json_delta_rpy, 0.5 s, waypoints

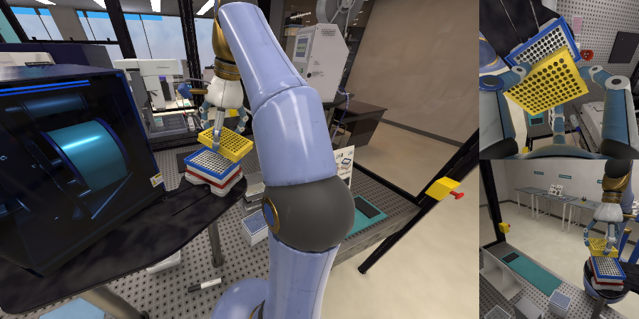R 414 14 575, 21 12 -97, 88 -45 13, 83, tips 0 -56 146, 37 21 146, -44 25 146. Base. Camera 22 117 765, 76 -31 -56, -38 -92 0

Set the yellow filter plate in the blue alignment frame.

{"arm": {"position": {"x": 0.2, "y": 7.5, "z": -1.1}, "rotation": {"roll": 0.0, "pitch": 0.1, "yaw": 0.2}, "grip": 0.48, "thumb": {"thumb_x": 0.0, "thumb_y": 19.3, "thumb_z": -1.8}, "index": {"index_x": -9.0, "index_y": -9.0, "index_z": -2.0}, "middle": {"middle_x": 18.1, "middle_y": -18.5, "middle_z": -5.0}}}
